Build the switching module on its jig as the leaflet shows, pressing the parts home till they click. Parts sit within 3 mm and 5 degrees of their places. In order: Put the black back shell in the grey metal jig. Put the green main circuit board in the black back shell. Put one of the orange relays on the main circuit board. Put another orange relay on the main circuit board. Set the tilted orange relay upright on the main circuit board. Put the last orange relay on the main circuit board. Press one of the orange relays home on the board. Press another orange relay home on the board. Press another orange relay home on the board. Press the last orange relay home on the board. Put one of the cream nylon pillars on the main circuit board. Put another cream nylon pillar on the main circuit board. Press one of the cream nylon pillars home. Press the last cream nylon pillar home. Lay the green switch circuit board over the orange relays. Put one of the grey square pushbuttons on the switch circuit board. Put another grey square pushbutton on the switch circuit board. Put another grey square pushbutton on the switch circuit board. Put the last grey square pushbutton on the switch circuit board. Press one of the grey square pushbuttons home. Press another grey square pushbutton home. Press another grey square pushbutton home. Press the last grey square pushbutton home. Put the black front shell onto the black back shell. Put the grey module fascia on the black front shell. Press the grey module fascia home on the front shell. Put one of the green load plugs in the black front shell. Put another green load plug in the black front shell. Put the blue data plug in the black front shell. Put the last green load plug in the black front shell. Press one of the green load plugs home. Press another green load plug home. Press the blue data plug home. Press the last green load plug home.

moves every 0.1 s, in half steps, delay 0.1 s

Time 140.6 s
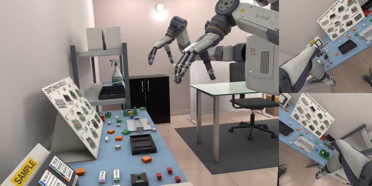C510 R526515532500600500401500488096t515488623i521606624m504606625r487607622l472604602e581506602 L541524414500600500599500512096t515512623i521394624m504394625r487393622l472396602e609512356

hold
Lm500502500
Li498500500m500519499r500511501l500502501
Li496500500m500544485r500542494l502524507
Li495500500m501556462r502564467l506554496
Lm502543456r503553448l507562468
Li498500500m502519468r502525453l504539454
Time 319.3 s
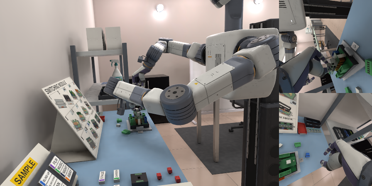C510 R494551540500600500421500561010t515529624i515565626m506544575r490540566l478539560e541490603 L492569496491565576401500488004t515469624i516445625m507455564r490457557l478458551e526543401

L503504503
L501504501
L501504501
L500506500
L500506500
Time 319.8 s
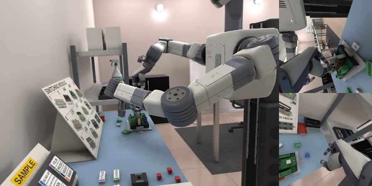C510 R494551540500600500421500561010t515529624i515565626m506544575r490540566l478539560e541490603 L492570497491563577401502487004t515469624i516445625m507455564r490457557l478458551e526544401

L500506500
L500506500
L500506500
hold
hold
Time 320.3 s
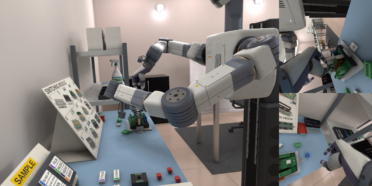C510 R494551540500600500421500561010t515529624i515565626m506544575r490540566l478539560e541490603 L492572497491563577401502487004t515469624i516445625m507455564r490457557l478458551e527544401

hold
Lt500496499i500504499
Lt500499500i500501500
Lt500502500i500498500
Lt500504500i499496500
Lt500506499i499491499m500500502r500500502l500501501
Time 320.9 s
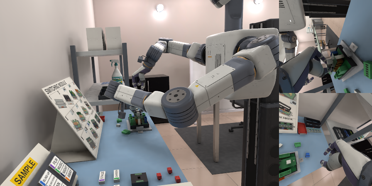C510 R494551540500600500421500561010t515529624i515565626m506544575r490540566l478539560e541490603 L492572497491563577401502487007t515471624i516443626m507455564r490457557l478458551e527544401

Lt500504500m500502504r500502503l501502505
Lt500499500m500501503r500503504l500501503
Lm500502505r500501503l501502506
Lm500502504r500500502
Lm500502504r500500502
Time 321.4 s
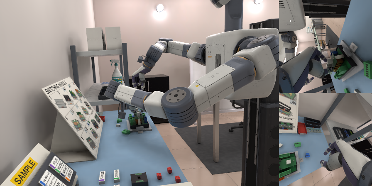C510 R494551540500600500421500561010t515529624i515565626m506544575r490540566l478539560e541490603 L492572497491563577401502487011t515472624i515435625m507457569r490460561l478460556e527544401

L500498500m500500502r500500502l500500502
L500494500m500500502r500500502
L500488500m500499502r500500502
L500484500r500500502
R494492500494496503500 L497474500499504504500r500500502
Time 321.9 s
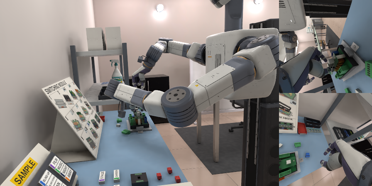C510 R494551540500600500421500561010t515529624i515565626m506544575r490540566l478539560e541490603 L492570497491563577401502487010t515472624i515435625m507458572r490460564l478461559e526544401

R483478501486486506500 L493464502495512509500m499499501
R472472501478478510500 L487464505491526516500
R463480502472472513500 L482478505486538525500m500499501
R456490504468468514500 L478492507482546529500m500499501
R452498502467464516500 L475500507480548531500
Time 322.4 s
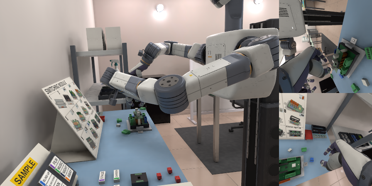C510 R486547539494598479410504544010t515529624i515565626m506544575r490540566l478539560e553497611 L489563497499569572402485513011t515472624i515435625m506457574r490459566l478461559e520532411

R453504501467464516500 L475502507482548529500e482438570
R456508501467466516500 L476504508482548532500e483422566
R460518502471472514500 L478506507482548532500e489412560
R469528502476478511500 L476508505482548532500e496426561
R479528500485484508500 L476508505482550532500
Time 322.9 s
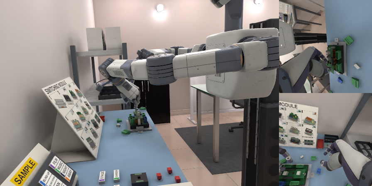C510 R476550538493588453401501517010t515529624i515565626m506544575r490540566l478539560e563504615 L483565498507581558424467556011t515472624i515435625m506457574r490459566l478461559e516513428

R489516501 L478510507480550534500
L478512507480548534500
L479512508482548532500
L479512508480550531500
L481516507480550531500e505500524
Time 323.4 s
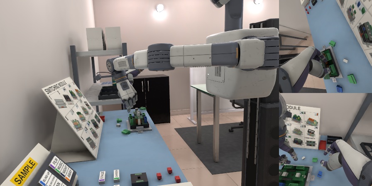C510 R474551538493586450401500514010t515529624i515565626m506544575r490540566l478539560e563505615 L477568499505592539468464588011t515472624i515435625m506457574r490459566l478461559e518507440

L481516507482548532500e502510513
L481518507482548532500e499518504
Re499504501 L481518507482548532500e500522500
L481522507482548532500e500534494
L482526505482548532500e499540489
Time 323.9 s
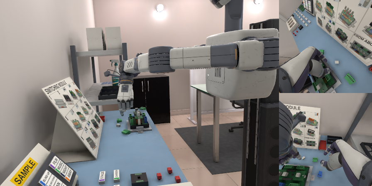C510 R474551538493586450401500514010t515529624i515565626m506544575r490540566l478539560e563506615 L472573500492597524518478596011t515472624i515435625m506457574r490459566l478461559e518512441

L482528505483548531500e499540483
L483530504484542529500e501540482
L486538504487536526500e501540487
L492530503491524516500e502532491
L496516502496512507500
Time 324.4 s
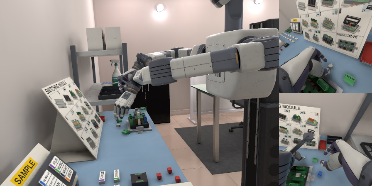C510 R474552538493586450401500514010t515529624i515565626m506544575r490540566l478539560e563506615 L467581501477596516553498585011t515472624i515435625m506457574r490459566l478461559e518522438

hold
hold
hold
L500510500499498501500
L500520500500498503500e504522504
L501524501e506532503
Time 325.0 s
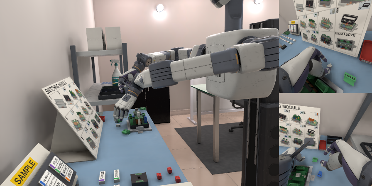C510 R474551538493586450401500514010t515529624i515565626m506544575r490540566l478539560e563505615 L467584501475596516553500585011t515472624i515435625m506457574r490459566l478461559e519524438

L500524500e506528503
L500522500e504520504
L500518500
hold
hold
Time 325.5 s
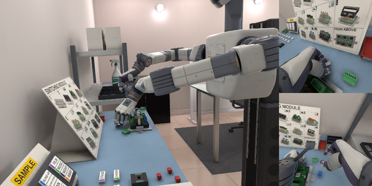C510 R474552538493586450401500514010t515529624i515565626m506544575r490540566l478539560e563506615 L467588501475596516553500585011t515471624i515435625m506457574r490459566l478461559e520529438

hold
Lt500495500i500503500
hold
Li500503500
Lt500496500i500504500
Lt500496500
Lt500496500i501504500
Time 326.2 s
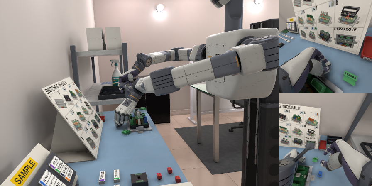C510 R474552538493586450401500514010t515529624i515565626m506544575r490540566l478539560e563506615 L467588501475596516553500585004t515466624i515439625m506457574r490459566l478461559e520529438

Li500502500
L500502500t500494498i501505498m500500499
Lt501488496i502511496m500500497r500500497l501500498
Lt501483494i503516494
L500486500500498497500t501484494m500500497r500500497l501499497
L503462500503494494500t500489497i501511497m500500497r500500497
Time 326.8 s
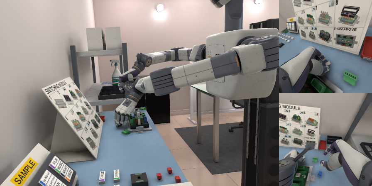C510 R474552538493586450401500514010t515529624i515565626m506544575r490540566l478539560e563506615 L467589501475596516553500585000t516464624i516441625m506456572r490459564l479461558e520529438

L506442500509486487500t500494498i500506498m500500497l501500498
L510442498514474475500t501494498m500500497r500500497l500500498
L513448498518466468500m500500497r500500497l500500498e495466512
R500500500 L514456499521462462500m500500497l500500498e495450509
L514462499522458461500t501492498i501507498m500500497r500499498l500499498e496448507
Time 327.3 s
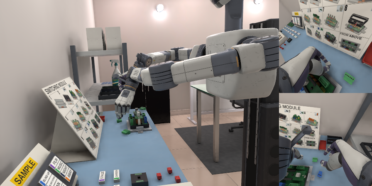C510 R474551538493586450401500514010t515529624i515565626m506544575r490540566l478539560e563505615 L470575501489597524533481592001t515464624i516440625m506456567r490460559l479460554e518519439

L515468498525458461500m500500497r500499498l500499498e494456503
L517472499525460461500t501493498e496462499
L517474496524460462500t501492497i501508497m500499498r499499499l500499499e497476492
L517478496522460461500t501490497i501510497r499499499l500499499e498486490
L517482496523460459500t501492497i501508497e496490486
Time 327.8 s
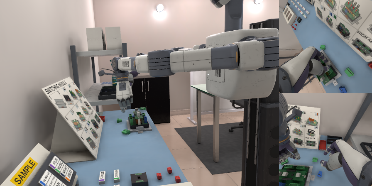C510 R474551538493586450401500514010t515529624i515565626m506544575r490540566l478539560e563505615 L475567501509589545487457589001t515464624i516440625m506455563r490458557l478459552e517511438

L518484498525460461500t501493498i501506498r500499499e495502476
L518484498525458461500i501507498e494506468
L520488496523458459500t501491497i501509497e494512465
L520490496522460461500t502489497i502511497e496520456
L521492498524460462500t502487496i502513496e496524445
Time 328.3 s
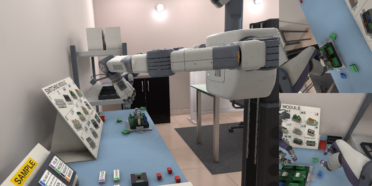C510 R474551538493586450401500514010t515529624i515565626m506544575r490540566l478539560e563505615 L480562502517572568441452565001t515464624i516440625m506455563r490457556l478458551e516513430

L523494499525460461500t502486495i503514495e497530441
L521494498525460461500t502484494i503516494
L524498497525460461500
L524502497525460461500
L523506499524460462500
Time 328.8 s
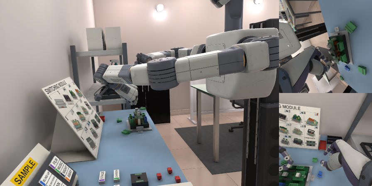C510 R474551538493586450401500514010t515529624i515565626m506544575r490540566l478539560e563505615 L486560502509550586409469527000t516463624i517441625m506455563r490457556l478458551e518524413

L523512499524460462500
L523518499522462464500
L520530499520468469500
L514546499515476478500t501487495i501514495
L508544500509488487500t502488496i501512496
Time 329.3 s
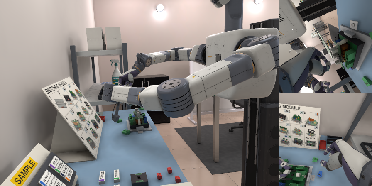C510 R474551538493586450401500514010t515529624i515565626m506544575r490540566l478539560e563505615 L490565503491532594400497492000t516463624i517441625m506455563r490457556l478458551e526541399

L503526500t501494498i500507498m500500499r500499499
Li501506498r500499500
Lm500500501
L501498501m500500501
L499500501499502501500
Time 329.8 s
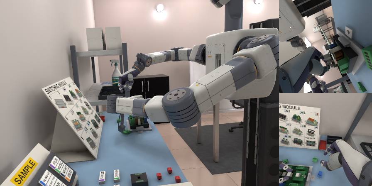C510 R474552538493586450401500514010t515529624i515565626m506544575r490540566l478539560e563505615 L491569503489529595401501488001t516464624i516440625m507455562r490457556l478458551e527544399

L497502503497508506500
L496504502499510507500
L496504502
L500506500
hold
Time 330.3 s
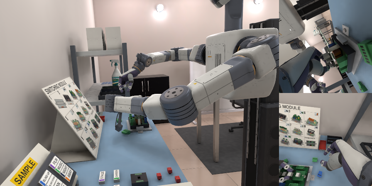C510 R474552538493586450401500514010t515529624i515565626m506544575r490540566l478539560e563505615 L490570503493530595400497493001t516464624i516440625m507455563r490457556l478458551e526543401

L500506500
L499506501
L500506500
L500506500
hold
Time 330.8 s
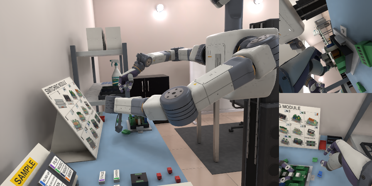C510 R474552538493586450401500514010t515529624i515565626m506544575r490540566l478539560e563505615 L490571503493530595400497493001t516464624i516440625m507455563r490457556l478458551e526544402

hold
L500500500
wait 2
Lt500497499i500504499
Lt499500500i500501500
Lt500502500i500498500
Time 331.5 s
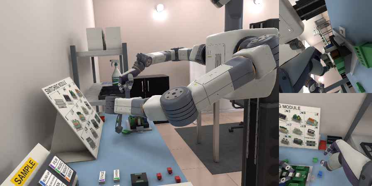C510 R474551538493586450401500514010t515529624i515565626m506544575r490540566l478539560e563505615 L490572503493530595400497493002t516464624i516440625m507455563r490457556l478458551e526544402

Lt500504500i500496500
hold
Lt500504500m500500501r500501501l500500501
Lt500503500m500502504r500502503l501502503
L500502500m500501503r500503504l501503504
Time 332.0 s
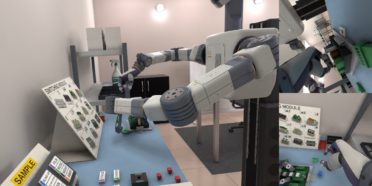C510 R474551538493586450401500514010t515529624i515565626m506544575r490540566l478539560e563505615 L490572503493530595400497493009t516469624i516436625m507456564r490458557l478459552e526544402

Lm500501507r500502506l500501504
Lt499501500i499500500r500500504l500501502
L500496500m500500504r500500504l500500502
L500492500m500500502
L500488500m500500502r500500502l500500503
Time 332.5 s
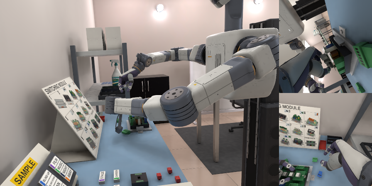C510 R474552538493586450401500514010t515529624i515565626m506544575r490540566l478539560e563505615 L490571503493530595400497493010t515471624i515435625m507457571r490460564l478461557e526544402

L500484500r500500502l500500502
L500484500m500500502
Ll501500501
hold
hold
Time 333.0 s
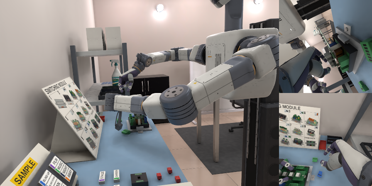C510 R474551538493586450401500514010t515529624i515565626m506544575r490540566l478539560e563505615 L490569503493530595400497493010t515471624i515435625m507457573r490460566l479461559e526542401

L501484501494492495500t500496500i500505500m499499501
L502468504487484488500
L502466507479476481500i501505500
L502476510475470474500t500497500i501505500
L503484511472464472500t500497500i501505500
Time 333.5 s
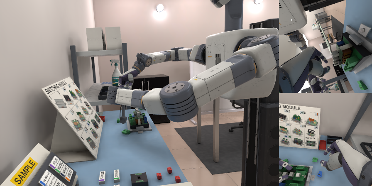C510 R474551538493586450401500514010t515529624i515565626m506544575r490540566l478539560e563505615 L490563504483544588403508477003t515467624i516441626m506456574r490460566l479461559e525537396

L502488513472462472500t500497500i500505500
L504488514470462470500t500496500i500505500
L501488514470462470500i500505500
L501490514470462470500t500496500
L501492514470462470500t500496500
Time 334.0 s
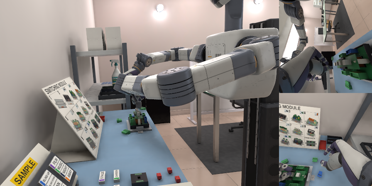C510 R474551538493586450401500514010t515529624i515565626m506544575r490540566l478539560e563505615 L490562507472568567419520445000t515462624i516447626m506456574r490460566l479461559e523527393

L501494514470464470500t500496500
L498494514470462470500t500496500
L499494516470462470500t500497499i501506498m500500499
L498494514469462472500t500496498m501500497r500500497l500500498e491404551
L497498516469462472500e497408557
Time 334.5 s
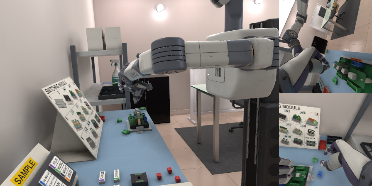C510 R474552538493587450401500514010t515529624i515565626m506544575r490540566l478539560e563505615 L490561510477591534452519415000t515460624i517449625m506456573r490460565l479461559e519501402

L497498516470462470500m500500497r500500497l500500497e500418565
L497502516472464472500m500500497r500500497e503436565
L495502514473466473500m500500497r500499498l500499498e506448565
L496508510475470477500e504472555
L498512509479474481500r500499499e501492541
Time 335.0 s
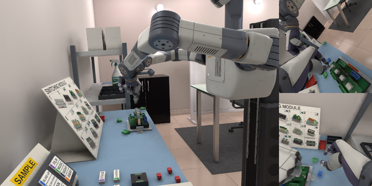C510 R474552538493587450401500514010t515529624i515565626m506544575r490540566l478539560e563506615 L490562512495600505484504401000t515460624i517449625m506456569r490459561l478460555e519486418

L497510506487484488500
hold
L500500500i501504499
Lt500496499
hold
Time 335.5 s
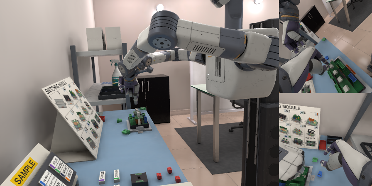C510 R474551538493586450401500514010t515529624i515565626m506544575r490540566l478539560e563505615 L490563513500600499491499400000t515460624i517449626m507456569r490459561l478460555e519486421

hold
L500508500501500501500
L503516500t500496499e495520490
L503522500503500500500
L500520500
L499520499e496520496
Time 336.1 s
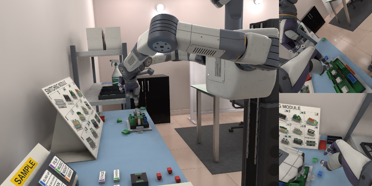C510 R474552538493586450401500514010t515529624i515565626m506544575r490540566l478539560e563505615 L490566513500600500491500400000t515461624i517449625m507456569r490459561l478460555e518490420

L500520497e495524493
L501522496t500497499e495524493
L501524496t501495498i501506498e496524496
L501528496m500500499r500500499l500500499e497520497
L500530497t501494498i501506498m500500498e497518500
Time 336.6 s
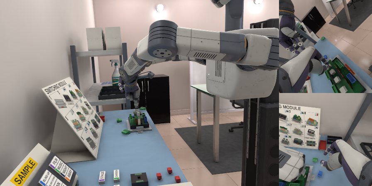C510 R475551538493586450401500514010t515529624i515565626m506544575r490540566l478539560e563505615 L490569512499600501491501400000t514461624i517450625m507456569r490459561l478460555e517494419

hold
L500530494t501494498i501505498
Lt501493499i500507498r499500499
L500526497
L499516499
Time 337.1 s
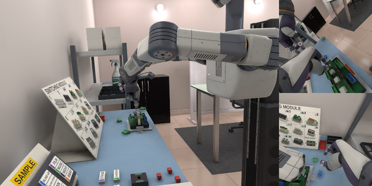C510 R475551538493586450401500514010t515529624i515565626m506544575r490540566l478539560e563505615 L490569512499600501492501400000t514460624i517450625m507456567r490459559l478460554e517495418

L499502501
L497490503l501500499
L499480499t501496499i500501500l501500500
L503478473t501497499i500499500m500500503r500500502l501501502
L508486453t501496499i500501500m500500505r500501504l501501504
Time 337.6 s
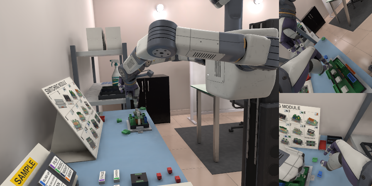C510 R474552538493586450401500514010t515529624i515565626m506544575r490540566l478539560e563506615 L490566511500600500491500400000t514461625i517450625m507456567r490459560l479460554e518492417

L504502460t501494499i501503499
L501514484l500500502
L501522499t501492498i501507498m500500499r500499499l500499499
L500522500m500500497r500499498l500499498
L500522497t501495498i501506498r500499498
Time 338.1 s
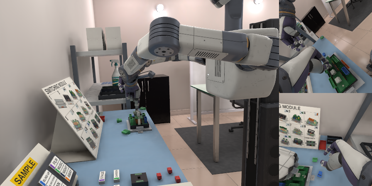C510 R474551538493586450401500514010t515529624i515565626m506544575r490540566l478539560e563505615 L491569506500600501491501400000t514459625i517449626m507456570r490459562l478460556e518493412

L501524496t501493498i501509497m500500498r500500498
L501528496m500500498l501500498
L501530496t502493498r500500498
hold
L501530496m500500499r500499499
hold
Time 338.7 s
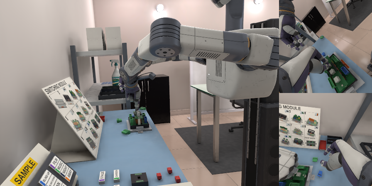C510 R475551538493586450401500514010t515529624i515565626m506544575r490540566l478539560e563505615 L491569505499600501492501400000t513459624i517449625m507456567r490459559l479460554e518493412

L500528497
L500516500
L499502501
L499490501
L500480497
L503478476t502495499i501504499m500500501r500500501
